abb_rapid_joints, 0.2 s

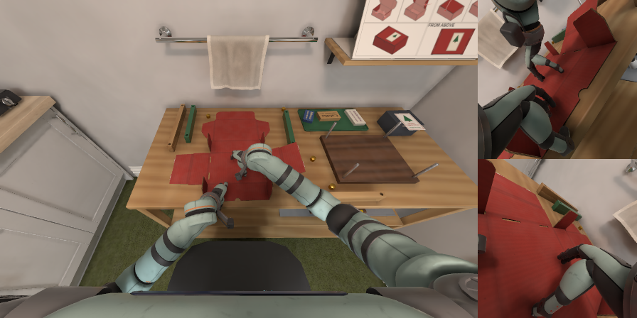R joints 35 16 -43 95 41 -80 47, 476 1 13, 3 1 -100, 85 53 3, 81, tips 13 -10 102, 18 89 104, 3 89 106. L joints 2 15 -42 125 14 -92 60, 337 60 5, 10 -2 -99, -97 22 -10, 26, tips 13 -13 91, 13 -66 92, 5 -37 62. Torso joints 286. Base. Head 0 50. Camera 107 0 584, 58 0 -82, 0 -100 0
T_ROB_R: MoveAbsJ [35.4,16.2,-42.5,95.0,41.0,-80.4,46.7], vmax, fine, tool0;
T_ROB_R: g_MoveTo 80.6;
T_ROB_R: Set_thumb [13.0,-9.6,102.5];
T_ROB_R: Set_index [17.8,89.3,104.1];
T_ROB_R: Set_middle [3.4,89.4,105.6];
T_ROB_L: MoveAbsJ [2.0,15.2,-42.5,125.4,13.5,-91.7,60.5], vmax, fine, tool0;
T_ROB_L: g_MoveTo 26.4;
T_ROB_L: Set_thumb [13.3,-12.5,90.5];
T_ROB_L: Set_index [13.4,-66.2,91.7];
T_ROB_L: Set_middle [4.9,-36.8,62.4];
Set_torso [285.8];
Set_base [0.0,0.0,0.0];
Set_head [0.1,50.0];

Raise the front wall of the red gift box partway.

T_ROB_R: MoveAbsJ [35.2,16.1,-42.9,93.5,40.8,-79.4,46.3], vmax, fine, tool0;
T_ROB_R: g_MoveTo 71.5;
T_ROB_R: Set_thumb [16.7,-5.5,103.1];
T_ROB_R: Set_index [17.8,88.7,104.8];
T_ROB_R: Set_middle [3.6,80.3,107.6];
T_ROB_L: MoveAbsJ [2.6,15.5,-42.1,123.7,13.9,-90.5,60.2], vmax, fine, tool0;
T_ROB_L: g_MoveTo 26.2;
T_ROB_L: Set_thumb [13.3,-12.6,90.5];
T_ROB_L: Set_index [13.4,-66.1,91.3];
T_ROB_L: Set_middle [4.9,-36.8,62.5];
Set_base [-0.1,-0.1,0.0];
